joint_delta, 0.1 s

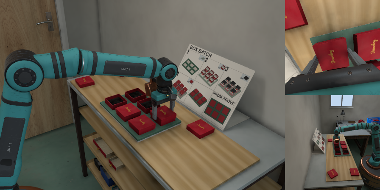R joints -3 15 89 0 76 -101, 804 38 61, -1 0 -100, -97 -24 0, 87. Camera 348 -932 780, 30 81 -50, 94 -34 0

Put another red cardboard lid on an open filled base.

R500500502500498500498
